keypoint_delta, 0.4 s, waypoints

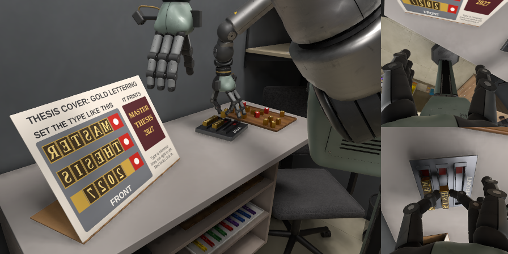R 138 386 1091, 5 100 -3, 84 -6 -54, 13, tips 0 -16 145, 23 79 145, 0 15 146, -23 78 144. L -28 137 619, 0 100 0, 38 0 92, 126, tips 0 76 145, 23 -74 147, 0 -74 147, -23 -74 147. Base. Camera 1316, 0 39 92, 100 -1 0

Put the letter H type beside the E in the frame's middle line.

R499507498512499496490501509t500514494i500501500m500478490r500500500 L500500500500500500500500500 B500500500
